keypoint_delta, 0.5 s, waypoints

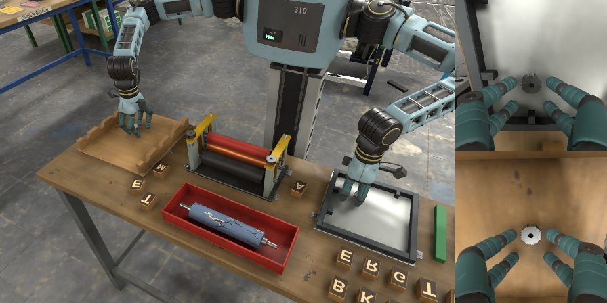R -307 625 807, 0 100 1, 45 0 89, 36, tips 18 -26 131, 19 26 131, -19 25 131, -19 -25 131. L 327 627 521, 0 100 0, -45 0 -89, 37, tips 19 27 131, 19 -26 131, -19 -26 131, -19 25 131. Base. Camera 1469, -1 67 74, 100 1 0

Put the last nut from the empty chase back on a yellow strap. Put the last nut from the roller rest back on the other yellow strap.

R499500501516500524489500472t501512498i500482495m500484497r500516497 L500500500513500526487500474t500491500i500513498m500513498r500488498 B500500500
